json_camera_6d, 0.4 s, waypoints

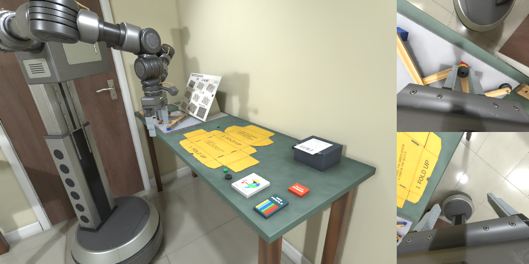R -142 -20 768, 10 92 38, -24 39 -89, 110. L -251 -89 1348, 10 92 39, -71 -20 67, 25. Base. Camera 1261, -10 -92 -38
{"right": {"position": [-0.142, -0.020, 0.768], "rotation": [0.965, 0.007, -0.261, -0.243, 0.394, -0.887], "gripper": 0.110}, "left": {"position": [-0.251, -0.089, 1.348], "rotation": [-0.693, 0.346, -0.633, -0.714, -0.204, 0.670], "gripper": 0.025}, "base": [0.000, 0.000, 0.000]}

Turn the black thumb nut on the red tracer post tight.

{"right": {"position": [-0.142, -0.020, 0.768], "rotation": [0.965, 0.006, -0.262, -0.243, 0.394, -0.886], "gripper": 0.110}, "left": {"position": [-0.252, -0.089, 1.348], "rotation": [-0.922, 0.228, -0.313, -0.374, -0.320, 0.870], "gripper": 0.040}, "base": [0.000, 0.000, 0.000]}
